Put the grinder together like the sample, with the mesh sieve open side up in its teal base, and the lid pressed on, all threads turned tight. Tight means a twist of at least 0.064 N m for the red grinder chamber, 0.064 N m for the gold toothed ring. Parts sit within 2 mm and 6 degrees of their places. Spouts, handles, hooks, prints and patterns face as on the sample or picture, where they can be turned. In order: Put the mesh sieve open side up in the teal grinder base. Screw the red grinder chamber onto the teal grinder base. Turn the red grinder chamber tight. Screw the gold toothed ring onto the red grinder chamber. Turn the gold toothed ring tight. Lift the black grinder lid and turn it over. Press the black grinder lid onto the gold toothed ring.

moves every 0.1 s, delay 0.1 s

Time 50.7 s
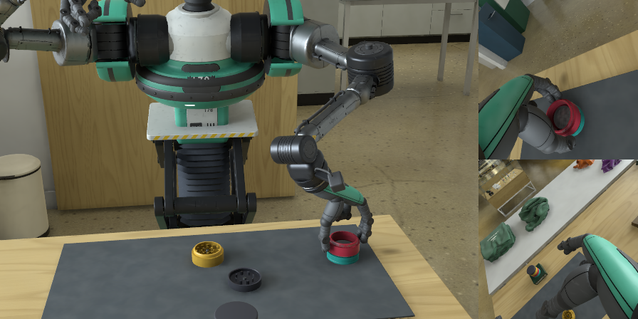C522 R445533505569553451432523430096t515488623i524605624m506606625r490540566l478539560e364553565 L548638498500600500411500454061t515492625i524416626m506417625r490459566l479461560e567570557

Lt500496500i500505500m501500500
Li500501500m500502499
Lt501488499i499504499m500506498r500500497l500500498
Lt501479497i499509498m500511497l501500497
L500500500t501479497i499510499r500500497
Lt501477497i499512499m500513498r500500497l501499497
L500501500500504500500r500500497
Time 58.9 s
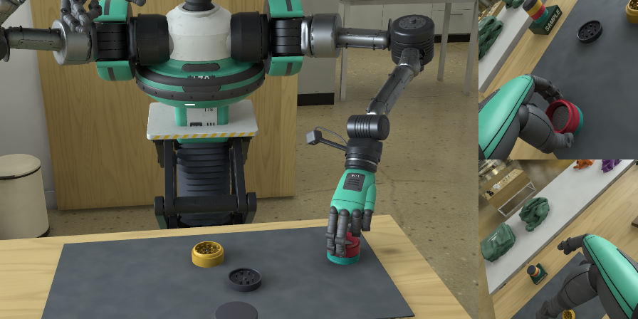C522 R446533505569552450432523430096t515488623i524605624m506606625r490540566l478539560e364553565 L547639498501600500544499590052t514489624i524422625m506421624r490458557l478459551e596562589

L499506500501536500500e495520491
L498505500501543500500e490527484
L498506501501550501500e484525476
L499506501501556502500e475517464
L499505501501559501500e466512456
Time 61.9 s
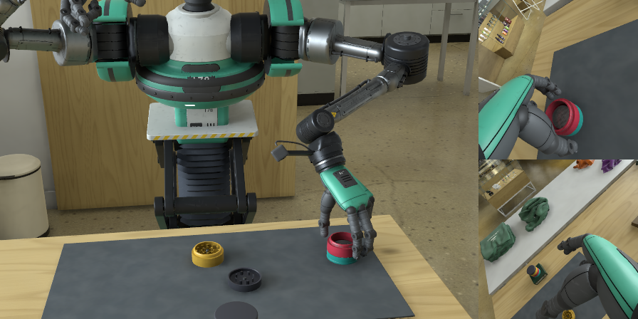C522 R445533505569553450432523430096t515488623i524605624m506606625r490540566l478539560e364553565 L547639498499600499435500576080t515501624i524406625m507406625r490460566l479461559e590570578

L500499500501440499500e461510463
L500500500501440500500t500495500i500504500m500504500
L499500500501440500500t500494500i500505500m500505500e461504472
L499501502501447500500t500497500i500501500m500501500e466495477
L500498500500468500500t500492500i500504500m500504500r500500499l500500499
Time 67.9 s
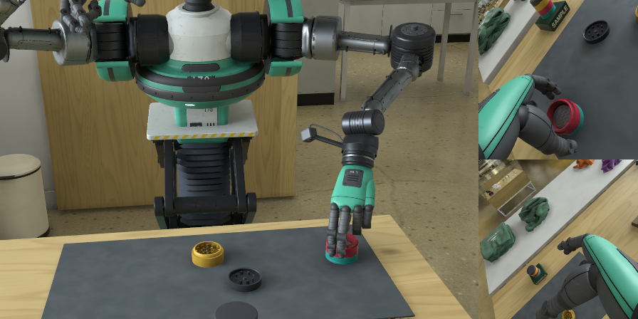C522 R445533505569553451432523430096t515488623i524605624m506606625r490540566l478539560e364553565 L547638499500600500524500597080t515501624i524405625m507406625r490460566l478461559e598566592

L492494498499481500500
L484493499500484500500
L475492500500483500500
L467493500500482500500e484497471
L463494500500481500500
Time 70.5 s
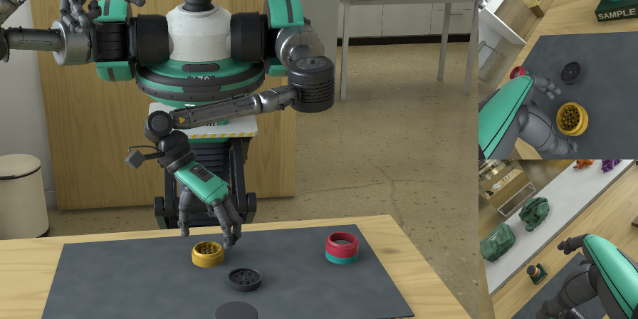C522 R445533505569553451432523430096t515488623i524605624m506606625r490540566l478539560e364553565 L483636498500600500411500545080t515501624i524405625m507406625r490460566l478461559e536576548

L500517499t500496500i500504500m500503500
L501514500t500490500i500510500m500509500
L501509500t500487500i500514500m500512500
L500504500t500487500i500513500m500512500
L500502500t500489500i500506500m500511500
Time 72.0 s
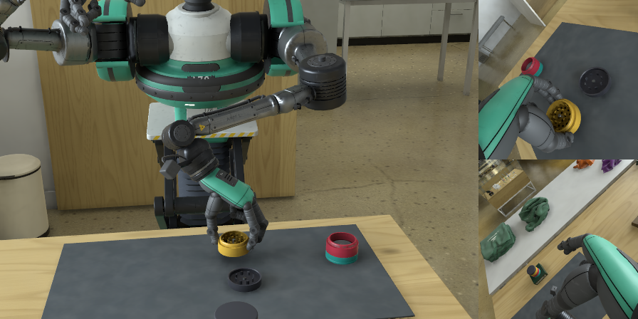C522 R445533505569553451432523430096t515488623i524605624m506606625r490540566l478539560e364553565 L499637498500600500402500520052t515488624i524421626m507420625r490460560l479460554e541575548

L554487501500482500500r500499498l500499498e529467505
L555488501501482499500e528473508
L555489501501482500500e528479510
L554490501500482500500r499499499l500499499e526483511
L553491501500482500500e525490511
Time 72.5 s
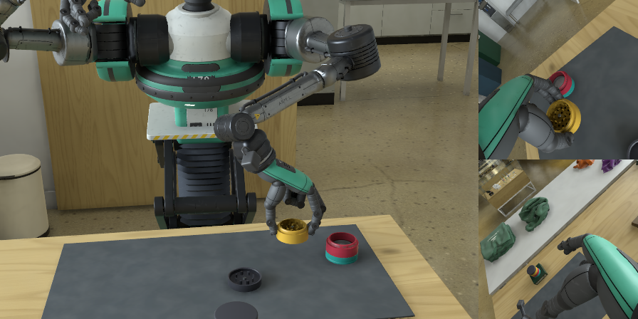C522 R445533505569553451432523430096t515488623i524605624m506606625r490540566l478539560e364553565 L526631498500600500401500488052t515488624i524421625m507420625r490459557l479459552e557560552

L549493501500482499500e521496510
L542497501501482500500r500499499e516501508
L530500500500484500500e509502505
L518503501500488500500
L507503501500493499500
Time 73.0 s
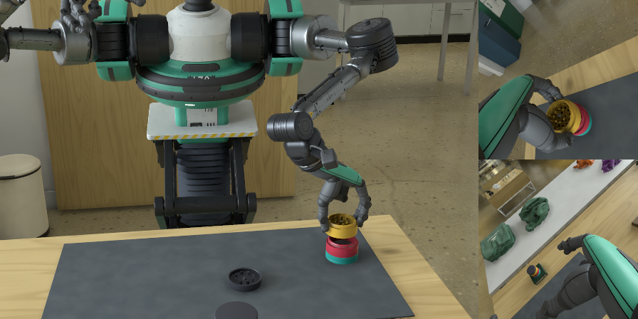C522 R446533505569553451432523430096t515488623i524605624m506606625r490540566l478539560e364553565 L547629499499600500409499459052t515488624i524421625m507420625r490458556l478458551e567558557

L502501500
hold
hold
L498501500
L497504499
L497507499
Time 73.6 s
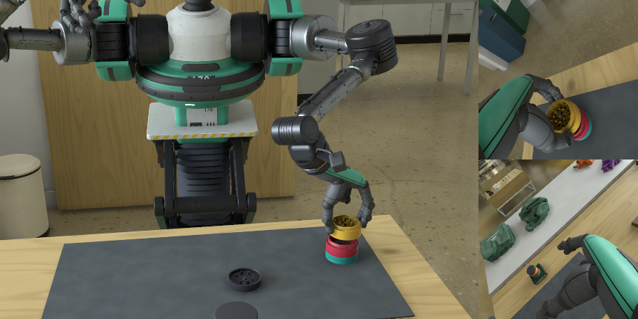C522 R445533505569553451432523430096t515488623i524605624m506606625r490540566l478539560e364553565 L548630499500600500411500455052t515488624i524421625m507420625r490458556l478458551e567559557

L498508499
L499506500
L500504500500504500500
L501503500500523500500
L501502500500543500500e522487514
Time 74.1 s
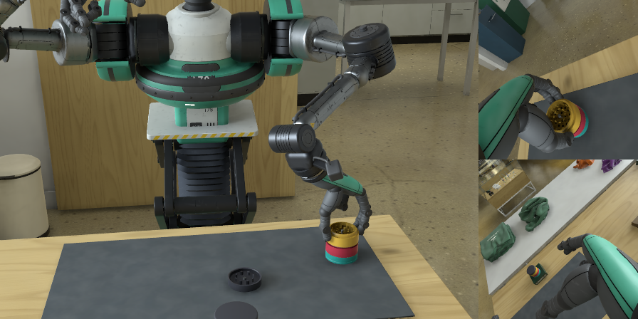C522 R445533505569553451432523430096t515488623i524605624m506606625r490540566l478539560e364553565 L547634498500600500410500456052t515488624i524421625m507420625r490458556l478458551e566561556

L501502500500555500500
L500503499501558500500
L500504499501559500500e534491529
L500504499501559500500e534492533
L500504500501558501500e534496537
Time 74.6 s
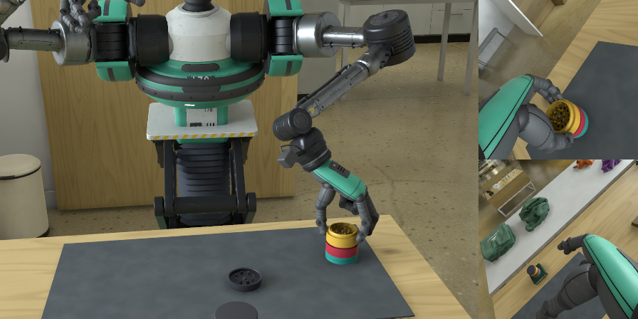C522 R445533505569552451433523430096t515488623i524605624m506606625r490540566l478539560e364553565 L547634498500600500409500542052t514489624i524422625m506421625r490458556l478458551e579555566

L499504500501558501500t504476496i499510499m499509498r500499499e534507540
L499505500500559501500
L499505500500558501500
L499504500500550501500
L499505500500542500500
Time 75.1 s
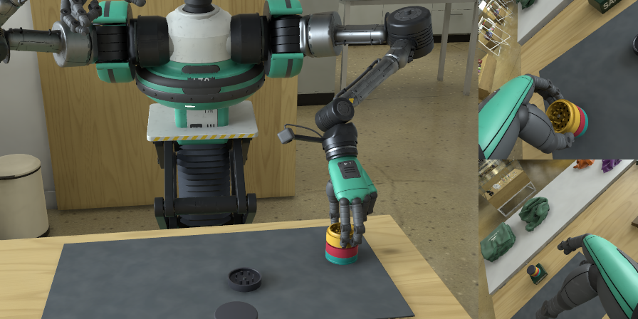C522 R446533505569552451433523430096t515488623i524605624m506606625r490540566l478539560e364554565 L547634498500600501488499599052t515489624i524422625m505421625r490457556l478458551e594557585

L499505500501538500500
L499505500501537501500
L499505500501536501500
L499504500500535501500e499520496
L499504500501539501500t501476497i499509499m501508499e496528491
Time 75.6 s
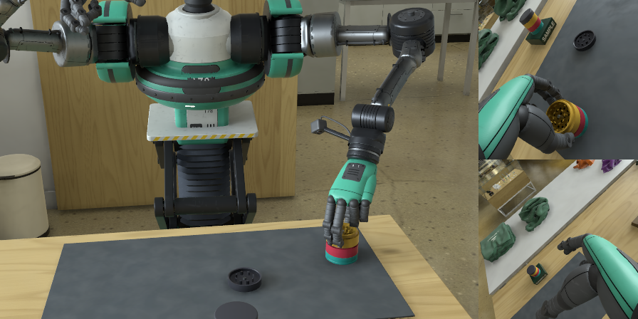C522 R445533505569553450432523430096t515488623i524605624m506606625r490540566l478539560e364554565 L547634498501600500553500585052t516489624i524422625m505421624r490457556l478458551e596558589

L499504500501545501500e491529484
L499504500501551501500
L499504500501555501500
L499504500501557501500
L499504500501558501500e460507455
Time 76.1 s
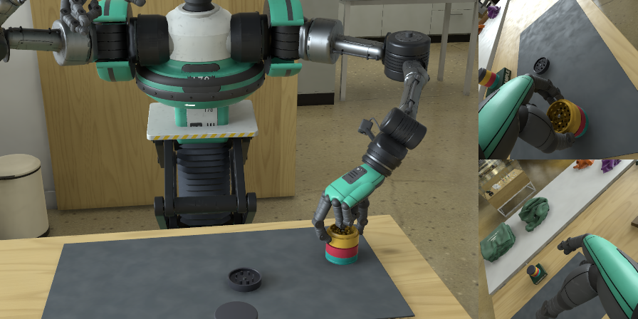C522 R445533505569553450432523430096t515488623i524605624m506606625r490540566l478539560e364553565 L547634498501600500598499521052t516489624i524422625m506422625r490457556l478458551e591569579

L500504500501559500500e454504455
L500504500501559500500e449500457
L500503500502552500500t499476497e453500466
L499503500502532500500
hold
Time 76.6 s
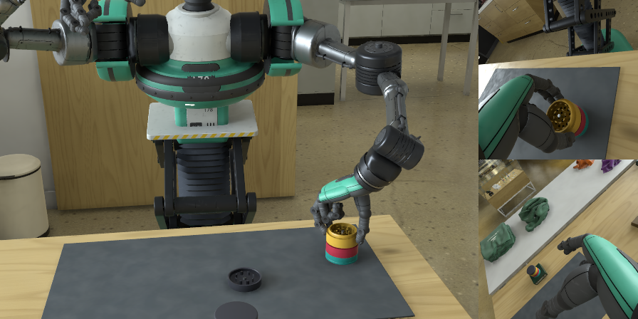C522 R445533505569553450432523430096t515488623i524605624m506606625r490540566l478539560e364553565 L547634499500600499572500430052t516489624i524422625m506421625r490457556l478458551e570571559

L499503500
hold
Lt499485498i499507499m500506499
L498502500t500497500i500502500m500502500
L499500500500500500500t500501500i500499500m500499500
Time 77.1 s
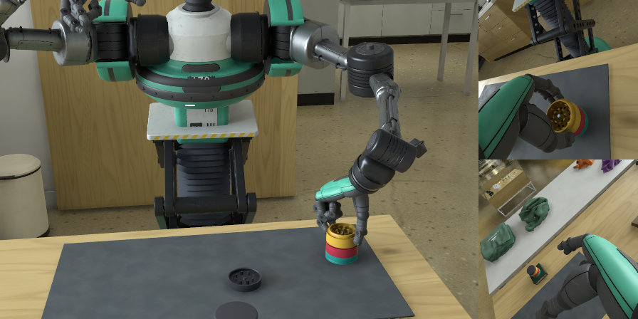C522 R445533505569553450432523430096t515488623i524605624m506606625r490540566l478539560e364553565 L547634499500600500564500423052t516489624i524421625m506421625r490457556l478458551e567571557

L499499500t500501500i500498500
L499499500500493500500t500501500i500498500m500498500
L499499500500473500500t500502500i500498500m500498500
L500499501500454500500t500506500i500492500m500493500r500501502l500501501e539498528
L501499501499444500500t499512500i499487500m500488500r500502506l501503503
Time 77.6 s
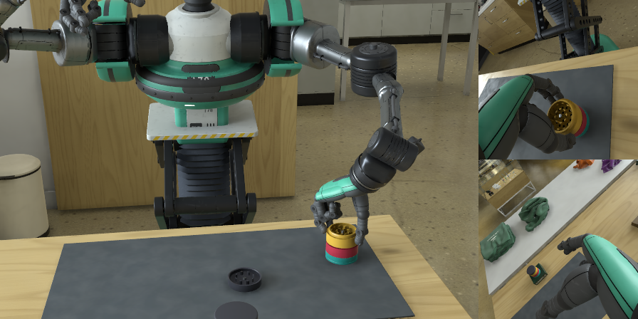C522 R445533505569553451432523430096t515488623i524605624m506606625r490540566l478539560e364553565 L546634498501600500574500433058t516492624i525419625m506418625r490457556l478458551e571571559

L500499501499441500500t499508500r500501504l501502505
L499500501499441501500t499503500m500494500r500503504e542493546
L498499501499442501500r500502503l500500502
L498499501499445501500r500501503l500500502
L499499500499449501500r500500502
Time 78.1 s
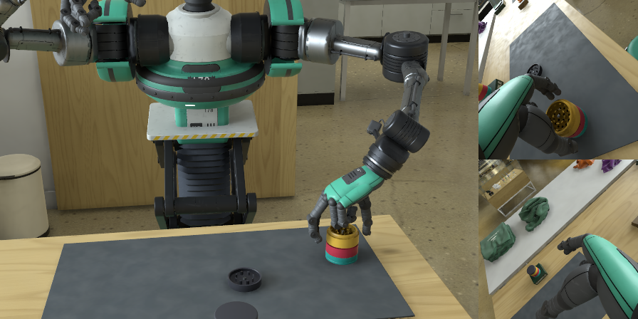C522 R446533505569553451432523430096t515488623i524605624m506606625r490540566l478539560e364553565 L547634499501600500597499526080t515501625i524406625m507406625r490461562l479461556e591568580

L500500500499454500500r500500502l500500502e512488523
L500499500499458500500
L499499500499460500500r500499501l500500502
L499500500500460500500r500499501
L500499499499459500500r500499501
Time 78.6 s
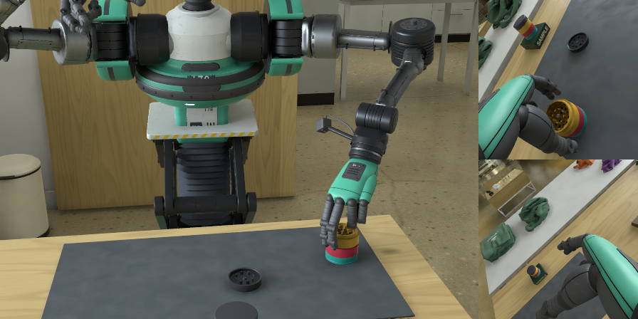C522 R445533505569553451432523430096t515488623i524605624m506606625r490540566l478539560e364553565 L547634499501600501549499587080t515501625i524406625m507406625r490461565l478461559e597563591

L501498498499457500500
L500498498499452500500l501500500
L500499499499447500500
L500499499499444499500e479501464
L501499499500442499500
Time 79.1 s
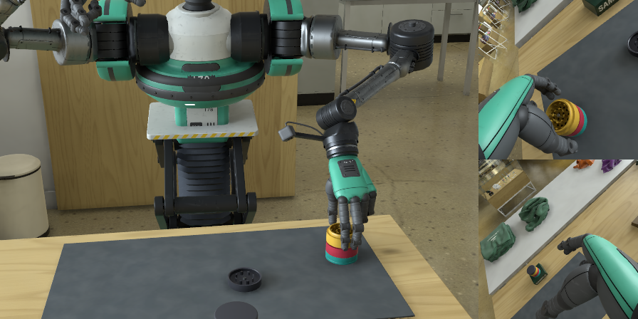C522 R445533505569553450432523430096t515488623i524605624m506606625r490540566l478539560e364553565 L546633499499600500473499596080t515501625i524406625m507406625r490460566l479461559e595564585

L501499498500441499500e467502457
L501499499500441499500
L500499500500442499500e462507463
L500501501501442500500t500499500i500502500m500502500
L500500501501441500500t500496500i500505500m500505500e462503470
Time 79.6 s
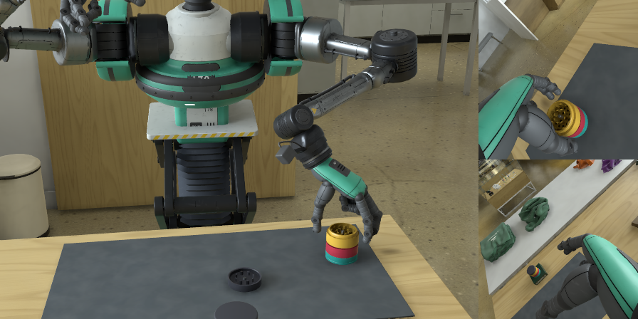C522 R445533505569553450432523430096t515488623i524605624m506606625r490540566l478539560e364553565 L547633498499600499404500528080t515501625i524406625m506406625r490460566l479461559e580566566

L500501501501444500500t500496500e463492474
L500499500501462499500t500496500
Lt500496500i500502500m500502500
Lt500499500i500501500m500501500
L500499501500500500500
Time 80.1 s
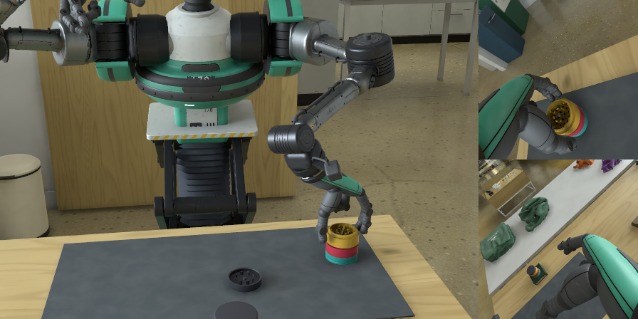C522 R445533505569553451432523430096t515488623i524605624m506606625r490540566l478539560e364553565 L546634498500600500411500455069t515496625i524411625m506411625r490460566l479461559e566565556

hold
hold
L501500500t500499500i500502500m500502500e500494500
L502501500t500493500i500508500m500508500e500491501
L501502501t500489500i500512500m500512500e499493500
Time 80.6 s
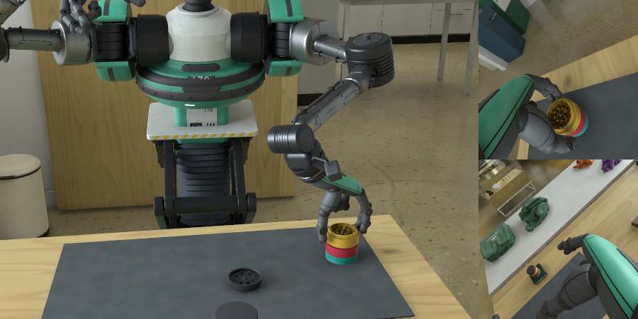C522 R445533505569553451432523430096t515488623i524605624m506606625r490540566l478539560e364553565 L547633498500600500411500455068t515495625i524412625m506412625r490460566l479461559e566565556

L500502500500504500500t500489500i500511500m500511500e501495501
L500502500500523501500t500501500i500500499m500501500e511491506
L500503499500544501500t500493499i499502499m500503499r500500499l500500499
L500503499501557500500t501484498i499506499m500507498r500500497l500500497
L500503500501560500500t501478497i499510500m500510498
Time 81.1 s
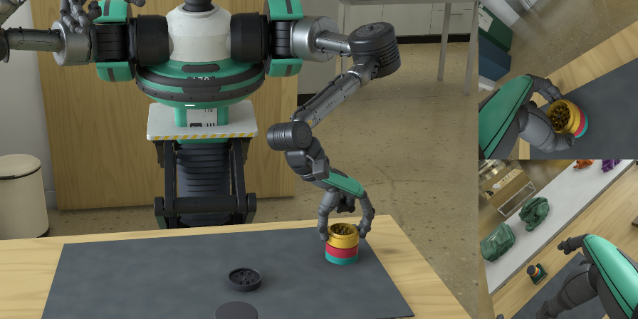C522 R445533505569553451432523430096t515488623i524605624m506606625r490540566l478539560e364553565 L547634498500600500401500484055t515490625i524420625m506419625r490460566l479461559e570560559

L500503500500560500500r500500497l501500497
L500504500500560501500t501477497i499511499m500512498r500500497
L499504500501560500500r500500497l501499498e534499538
L499504500501559500500r500500497l500500498e531499540
L499504500500557501500r500500497l500500498e525499537
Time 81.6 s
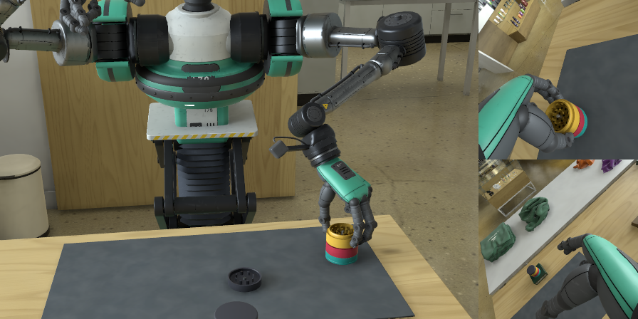C522 R445533505569552451433523430096t515488623i524605624m506606625r490540566l478539560e364553565 L547634498500600500437500577052t515489624i523422625m506420625r491460561l479460555e588558575

L499505500501554501500
L500505500501548501500t503477497r499499498l500499498
L500505500501541501500
L500505500501536501500
L500505500501535501500m500510498r500499499l500499499
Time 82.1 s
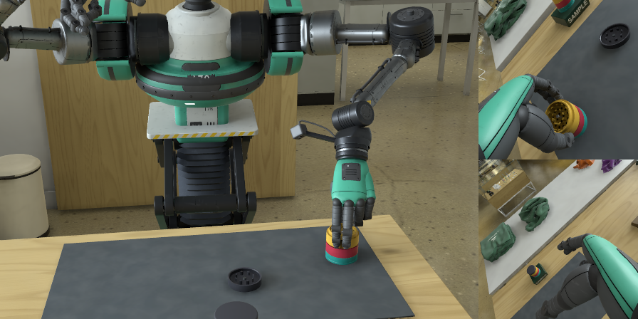C522 R445533505569553450432523430096t515488623i524605624m506606625r490540566l478539560e364553565 L546634498501600500520500598052t515489624i523423625m506421625r490459557l479460552e596557588

L500505500501535501500e500512498
L499505500500535501500e499521495
L499505500501536501500i500508499r500498499e497526492
L499504500501543501500e492529486
L499504500501550501500e484526475
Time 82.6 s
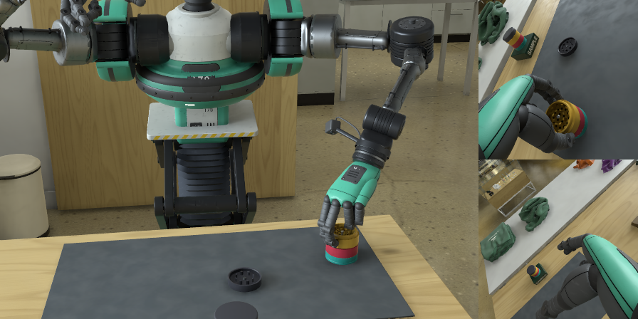C522 R446533505569553450432523430096t515488623i524605624m506606625r490540566l478539560e364553565 L546634498501600500572500569052t516490624i523423625m506422624r490458556l478459551e596564587

L500504500501555501500t499476496e476519466
L500504500501558501500e467512457
L500504500501560501500e459508453
L500504499501560500500t498478497m500508499e452505454
L499502499501544500500t499490500i499504500m500504500
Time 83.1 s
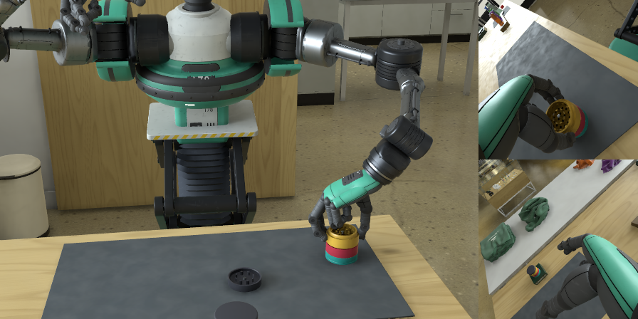C522 R445533505569553450432523430096t515488623i524605624m506606625r490540566l478539560e364553565 L547635498500600499598500482052t517489624i524423625m506421625r490457556l478459551e583572570

L499500499501521500500t500501500i500501500m500501500
L499499500t500501500i500499500m500499500
Lt499501500i500498500m500498500
L500499500501483500500t499502500i500498500m500498500
L499499500500461499500t499503500i500496500m500497500
